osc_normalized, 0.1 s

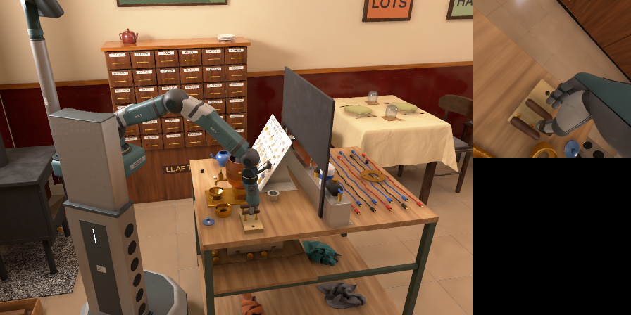R 121 -600 112, 53 29 -80, -71 -37 -60, 35, tips 15 20 125, 21 70 126, 4 71 125. Base. Camera -1167 -1005 974, 85 31 -43, 34 -94 -1

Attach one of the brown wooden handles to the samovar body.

[-0.001, -0.013, -0.020, 0.000, 0.000, 0.000, 0.34, 0.000, 0.000, 0.000, 0.000, -0.010, 0.000, 0.000, 0.000, 0.000, 0.000, 0.000, 0.000]
